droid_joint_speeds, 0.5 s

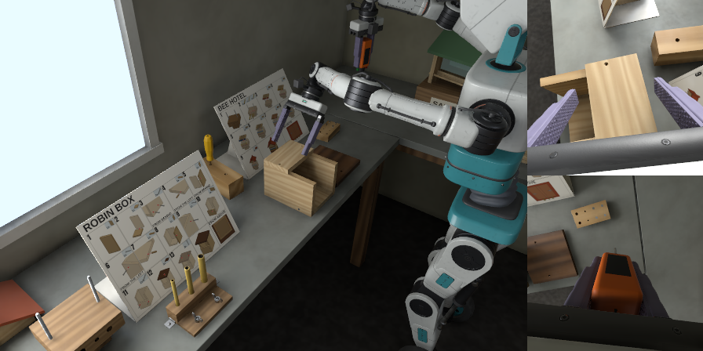R joints 108 27 -93 58 -79 104 54, 577 -226 328, -1 0 -100, -37 -93 0, 42. L joints 99 13 -113 60 -100 99 128, 599 254 194, 7 59 -81, 99 -11 0, 118. Torso joints 402. Base. Camera -31 1284 985, 46 -64 -61, -82 -58 -1

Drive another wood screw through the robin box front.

[0.00, 0.00, 0.00, 0.00, 0.00, 0.00, 0.00, 0.75, 0.43, 0.63, -0.01, 1.28, -0.29, -0.22, -0.38, 0.33, 0.000, 0.000, 0.000, 0.000]
